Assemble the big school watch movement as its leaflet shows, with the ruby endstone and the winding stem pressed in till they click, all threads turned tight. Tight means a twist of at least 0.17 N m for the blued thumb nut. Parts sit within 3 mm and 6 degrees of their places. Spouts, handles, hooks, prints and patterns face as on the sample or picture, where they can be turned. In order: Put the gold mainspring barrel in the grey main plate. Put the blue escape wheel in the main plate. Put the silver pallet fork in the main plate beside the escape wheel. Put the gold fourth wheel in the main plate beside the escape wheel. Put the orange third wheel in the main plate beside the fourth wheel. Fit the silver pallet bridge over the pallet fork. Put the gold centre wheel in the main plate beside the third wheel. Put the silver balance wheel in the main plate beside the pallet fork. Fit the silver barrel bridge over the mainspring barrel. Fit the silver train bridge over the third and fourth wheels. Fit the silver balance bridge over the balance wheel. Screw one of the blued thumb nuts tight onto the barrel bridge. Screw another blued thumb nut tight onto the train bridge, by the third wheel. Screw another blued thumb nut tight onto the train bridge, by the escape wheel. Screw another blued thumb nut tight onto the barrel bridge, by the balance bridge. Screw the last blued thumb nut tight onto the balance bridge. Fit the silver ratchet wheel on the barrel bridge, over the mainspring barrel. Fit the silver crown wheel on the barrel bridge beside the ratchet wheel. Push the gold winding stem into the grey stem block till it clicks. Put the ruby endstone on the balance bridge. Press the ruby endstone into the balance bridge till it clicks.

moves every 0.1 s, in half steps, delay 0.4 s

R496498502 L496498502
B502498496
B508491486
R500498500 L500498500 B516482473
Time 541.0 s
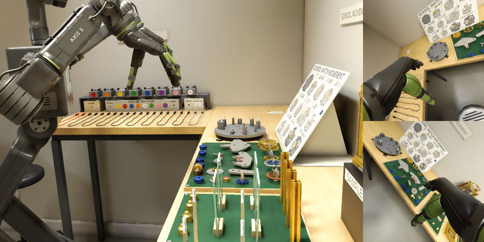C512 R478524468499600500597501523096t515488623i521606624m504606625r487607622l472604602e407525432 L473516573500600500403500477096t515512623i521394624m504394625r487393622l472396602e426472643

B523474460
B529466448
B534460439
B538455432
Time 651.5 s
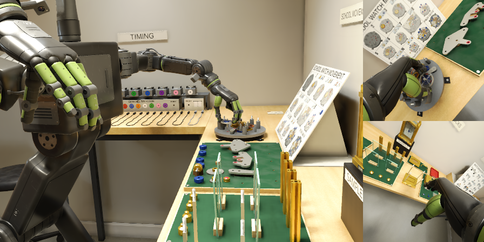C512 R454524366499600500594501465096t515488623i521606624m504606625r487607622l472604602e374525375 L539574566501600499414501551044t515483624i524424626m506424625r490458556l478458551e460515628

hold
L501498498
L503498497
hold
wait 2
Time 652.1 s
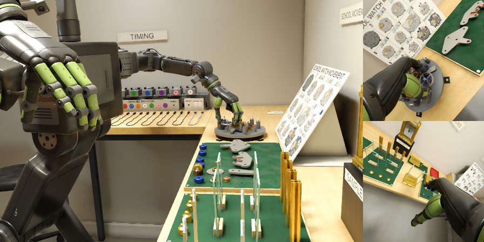C512 R453524366499600500594501465096t515488623i521606624m504606625r487607622l472604602e374525375 L539574566501600499414501551044t515483624i524424626m506424625r490458556l478458551e460515628

L499504502497500500500
L499510502
L499510502
L500506500
L500504500
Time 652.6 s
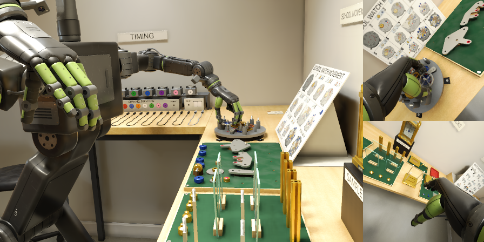C512 R453524366499600500594501465096t515488623i521606624m504606625r487607622l472604602e374525375 L539575566501600498414502551044t515483624i524424626m506424625r490458556l478458551e461515628

hold
hold
hold
L500502500
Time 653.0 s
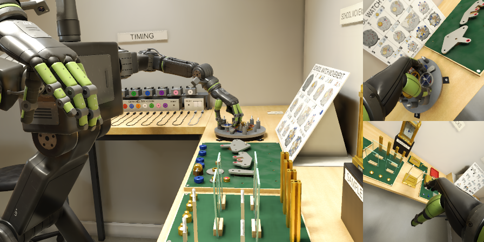C512 R453524366499600500594501465096t515488623i521606624m504606625r487607622l472604602e374525375 L539576566500600497414502551044t515483624i524424626m506424625r490458556l478458551e461515628

L500504500
hold
L500500500
hold
hold
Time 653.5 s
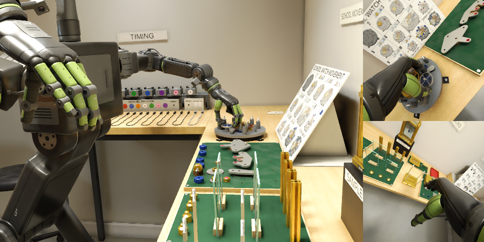C512 R453524366499600500594501465096t515488623i521606624m504606625r487607622l472604602e374525375 L539577566500600497414502551044t515483624i524424626m506424625r490458556l478458551e461515628

hold
Lt500493499i499504499m500503499
Lt500498500i500501500m500501500
Lt500501500i500499500m500499500
Lt500503500i500497500m500497500
Lt500504500i500495500m500496500
Li500496500
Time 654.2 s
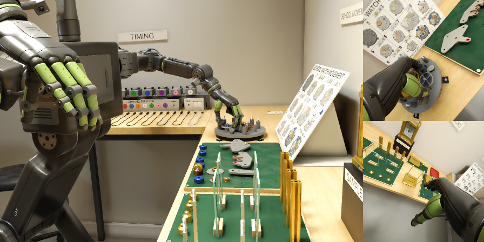C512 R453524366499600500594501465096t515488623i521606624m504606625r487607622l472604602e374525375 L539577566500600497414502551044t515484624i524424625m506424625r490458556l478458551e461515628

Lt500501500m500498500r500502502l500501501
Lr500502506l501502505
L500498500m500499500l500501504
L500490500l500501503
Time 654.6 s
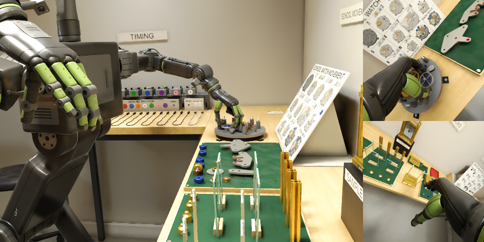C512 R453524366499600500594501465096t515488623i521606624m504606625r487607622l472604602e374525375 L539577566500600497414502551052t515488624i524420626m506420625r490458556l478458551e461515628

L500476500r500500502l501502503
L499460502r500500502l501502503
L500450500r500500502
L500456500r500500502l500500502
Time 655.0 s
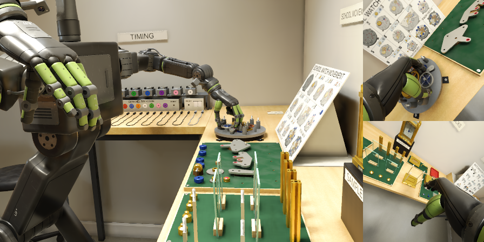C512 R454524366499600500594501465096t515488623i521606624m504606625r487607622l472604602e374525375 L539577566501600497414502551053t515487624i524419626m506419625r490460562l478460555e461515628

L500472500r500500502
L500486500r500500502
L500494500l500499501
hold
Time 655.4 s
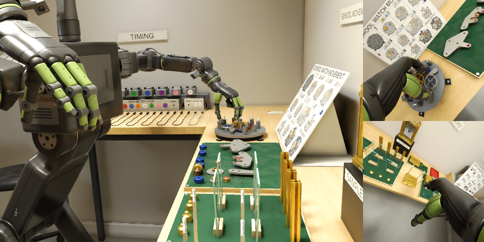C512 R453524366499600500594501465096t515488623i521606624m504606625r487607622l472604602e374525375 L539569566501600497414502551053t515487624i524419626m506419625r490460564l479462558e460515628

hold
L499498482500502500500t500511500i500489500m500489500
L503498458500504500500
L504498428500510500500
L504500406501514498500
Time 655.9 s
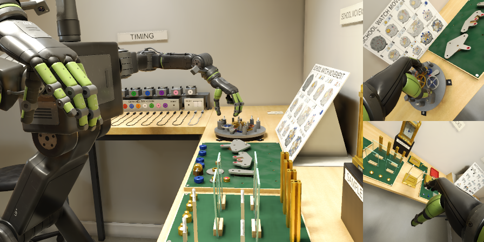C512 R453524366499600500594501465096t515488623i521606624m504606625r487607622l472604602e374525375 L539566566501600498414502551053t515487624i524419626m506419625r490460566l479461560e460515628

L503504394503514500500m500499500
L504508393503514500500
L503514394501514498500e587496452
Re500498500 L502522399501514498500e583494446
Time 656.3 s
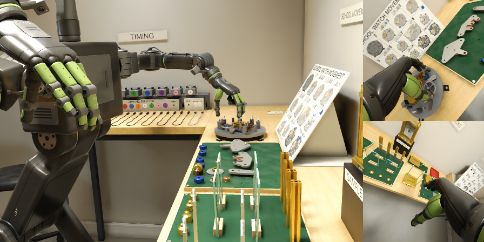C512 R453524366499600500594501465096t515488623i521606624m504606625r487607622l472604602e374525375 L540566557500600497416502554073t515497624i524409626m506409626r490460566l479461560e466515627

L503528407500514500500e578498442
L503530423500512500500e561502447
L501530452
L499526482498502499500
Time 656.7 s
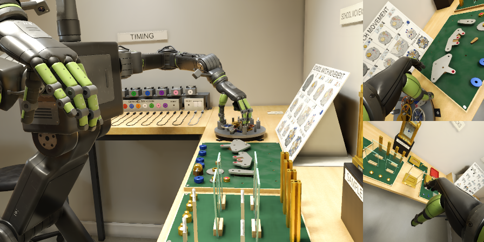C512 R454524366499600500594501465096t515488623i521606624m504606625r487607622l472604602e374525375 L540568534501600499422501563075t515499624i524408626m506408626r490460566l479461560e485514618

L497516500
hold
hold
hold
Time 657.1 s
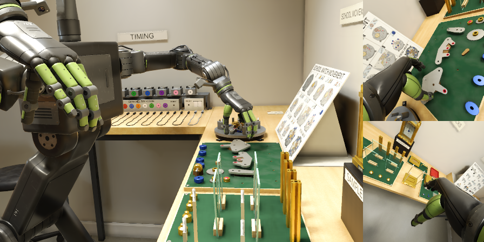C512 R454525366499600500594501465096t515488623i521606624m504606625r487607622l472604602e374525375 L541576517501600499428501569075t515499624i524408626m506408626r490460566l479461560e499515606

hold
hold
hold
L499498504
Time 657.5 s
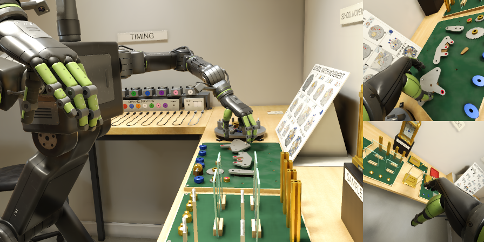C512 R454524366499600500594501465096t515488623i521606624m504606625r487607622l472604602e374525375 L541577517501600499428501569075t515499624i524408626m506408626r490460566l479461560e499515607

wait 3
L499506502
L499516502
L499524502
L499528502
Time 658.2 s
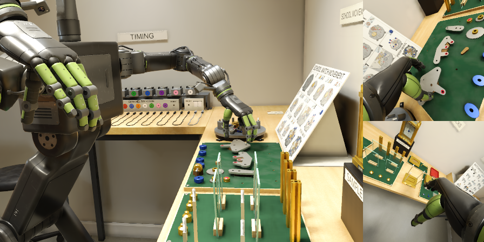C512 R454524366499600500594501465096t515488623i521606624m504606625r487607622l472604602e374525375 L541577517501600499428502569075t515499624i524408626m506408626r490460566l479461560e498515607

L499522502
L497514500
L497506500
hold
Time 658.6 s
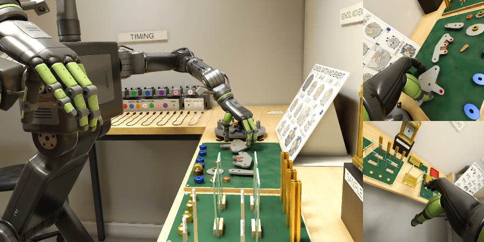C512 R454524366499600500594501465096t515488623i521606624m504606625r487607622l472604602e374525375 L541582517501600499428501569075t515499624i524408626m506408626r490460566l479461560e499517606

hold
Lt500495500i500504500m500505500
hold
Lt500495500i500504500m500505500
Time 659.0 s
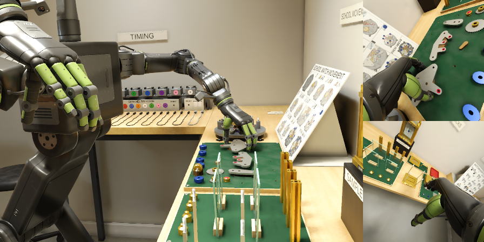C512 R454524366499600500594501465096t515488623i521606624m504606625r487607622l472604602e374525375 L541584517501600499428501569075t515499624i524408626m506408626r490460566l479461560e499517606

Lt501500500i500504500m500505500
Lt500501500i500504500m500505500
Li500504500m500505500
Li500505500m500500499
hold
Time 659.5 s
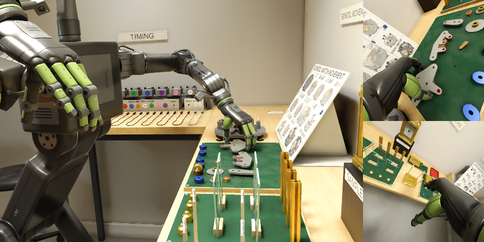C512 R454524366499600500594501465096t515488623i521606624m504606625r487607622l472604602e374525375 L541584517501600499428502569066t515495624i524414626m506414626r490460566l479461560e499517606

Lt500499500i499500500m500501500
Lt501489500i499503500m500506500r500500499l500500499
Lt501480499i499508499m500510499r500500497l501500497
Lt502475498i499512499m500512498
Lr500500497l501499497
Lt501475497i499513498m499513497r500500497l501500498
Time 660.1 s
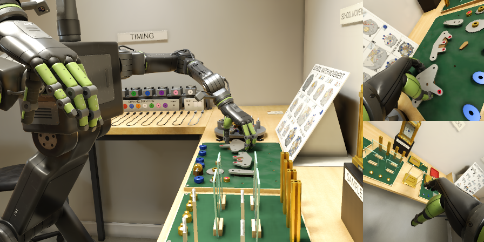C512 R454524366499600500594501465096t515488623i521606624m504606625r487607622l472604602e374525375 L541584517501600499428502569064t515496624i524417626m506416625r490460566l479461560e499517606

L500496500l500500498
L500490500r500500497l500500498
L500484503i500512499l500500498
L499480502r500499497l500499498
L499478502
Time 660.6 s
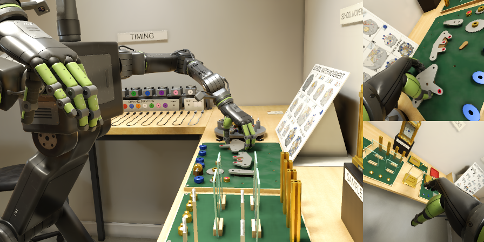C512 R454524366499600500594501465096t515488623i521606624m504606625r487607622l472604602e374525375 L541584517501600499428501569060t515493624i523418625m506419625r490460561l479460556e499517606

L499478502501500498500
L499482502r499499498l500499498
hold
hold
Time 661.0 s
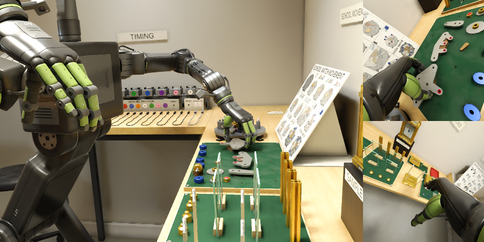C512 R454524366499600500594501465096t515488623i521606624m504606625r487607622l472604602e374525375 L541581517501600499428502569060t515493624i524418625m506419625r490459558l479460553e499516606

Lt500475498r500498499
hold
L499488502
L499470502
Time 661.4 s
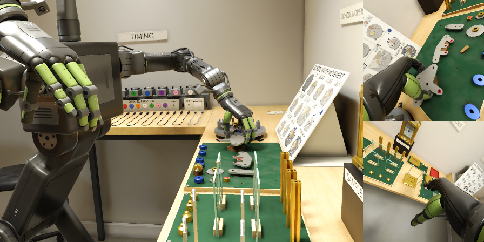C512 R454524366499600500594501465096t515488623i521606624m504606625r487607622l472604602e374525375 L541579517502600499428502569060t515493624i524418625m506419625r490459556l478459551e499516606

L499450507500496500500
L499436517500490500500
L503442531500480500500
L506462546500472500500
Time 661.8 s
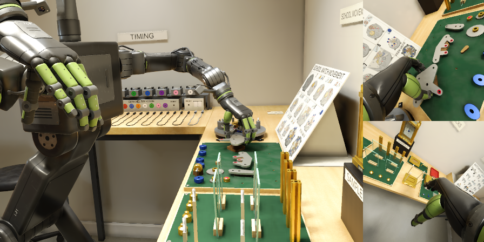C512 R454524366499600500594501465096t515488623i521606624m504606625r487607622l472604602e374525375 L541578517501600499428501569060t514494624i524419625m506419625r490457556l478459551e499516607

L509480556502466501500
L510488557503464500500
L512490556501464498500
L510492557500464500500
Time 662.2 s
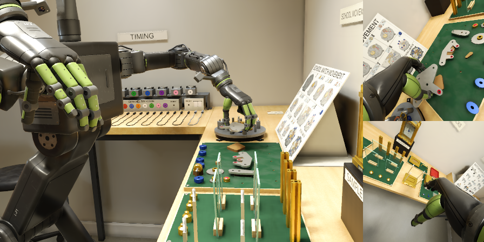C512 R454524366499600500594501465096t515488623i521606624m504606625r487607622l472604602e374525375 L542566522502600500421502561060t514494624i524419625m506419625r490457556l478459551e494513611

L510492557502464501500
L510492557503464500500
L512492556503464500500
L512492556502464501500
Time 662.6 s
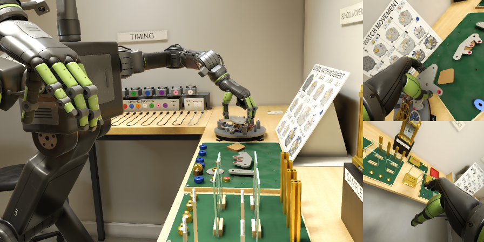C512 R454524366499600500594501465096t515488623i521606624m504606625r487607622l472604602e374525375 L545564534502600500407502537060t514494624i524419625m506419625r490457556l478459551e489513615

L510494557502464501500
L510494557501464498500t502474498i499512499
L512496556501464498500
L512496556502464501500
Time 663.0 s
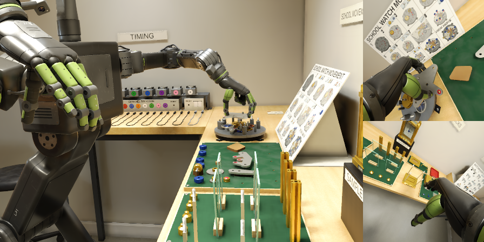C512 R454524366499600500594501465096t515488623i521606624m504606625r487607622l472604602e374525375 L547563546502600502401501511060t514494624i524419625m506419625r490457556l478459551e485513617

L510498554502464501500
L510498554503464500500
L510500557503464500500
L510500557500464500500
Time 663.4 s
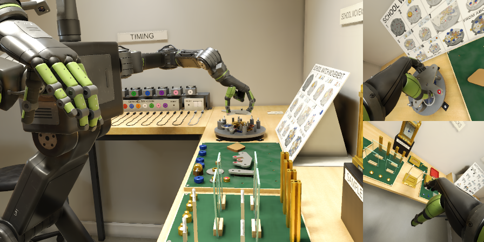C512 R454524366499600500594501465096t515488623i521606624m504606625r487607622l472604602e374525375 L550562557501600503401502486060t514493625i524419625m506419625r490457556l478459551e483513619

L510498557500464500500
L510498554502464501500
L510506552502466501500
L509518543503470500500
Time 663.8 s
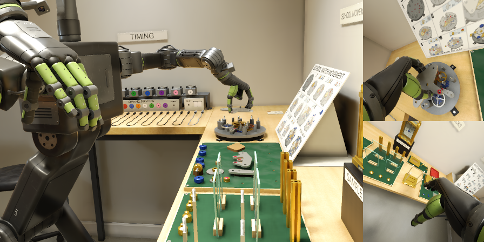C512 R454524366499600500594501465096t515488623i521606624m504606625r487607622l472604602e374525375 L552563570500600504408502460060t515493625i524419625m506419625r490457556l478459551e482514620

L506524531503480500500
L503526515500490500500
L499520504
hold
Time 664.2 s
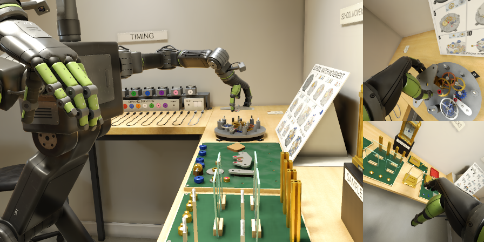C512 R454524366499600500594501465096t515488623i521606624m504606625r487607622l472604602e374525375 L555564582499600504423502437060t515493625i524419625m506419625r490457556l478459551e482514620

hold
hold
hold
hold
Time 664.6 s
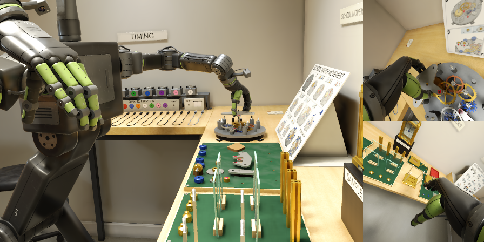C512 R454524366499600500594501465096t515488623i521606624m504606625r487607622l472604602e374525375 L556570586499600504429502429060t515493625i524419625m506419625r490457556l478459551e482515619

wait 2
L498500499
L498506499500498500500
L498508499
L499504502
hold
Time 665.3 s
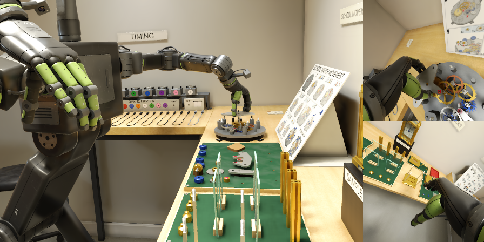C512 R454524366499600500594501465096t515488623i521606624m504606625r487607622l472604602e374525375 L556570586499600504429502430060t515493625i524419625m506419625r490457556l478459551e482515619

L499498502
hold
L498496499
hold
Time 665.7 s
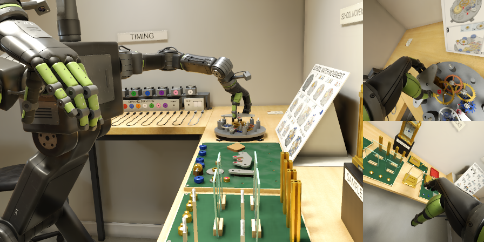C512 R454524366499600500594501465096t515488623i521606624m504606625r487607622l472604602e374525375 L556572586498600504430502429060t515493625i524419625m506419625r490457556l478459551e483515619

hold
L497500500
L497502500
L499504502
L500506500
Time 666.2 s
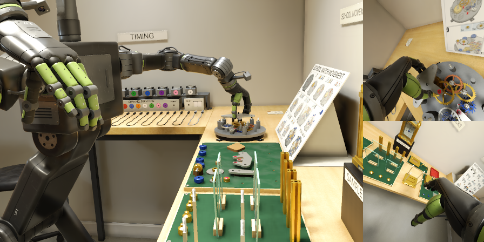C512 R454524366499600500594501465096t515488623i521606624m504606625r487607622l472604602e374525375 L556572586499600504430502429060t515493625i524419625m506419625r490457556l478459551e483515619

L498506499
L497504500
hold
hold
